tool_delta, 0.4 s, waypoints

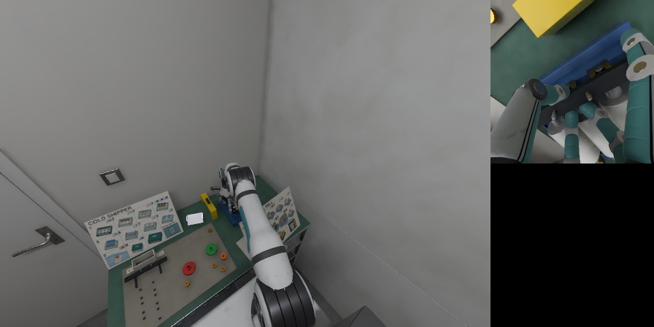R -121 902 755, -1 100 -3, 82 3 57, 20, tips 0 -19 146, 89 -29 145, 10 14 146, -11 14 146, -92 -30 144. Base. Camera 1033, 0 60 80, 100 0 0

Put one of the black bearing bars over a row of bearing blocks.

R500500503499501500485t500504498i501500500m500497499r500498499l500500500 B500499500
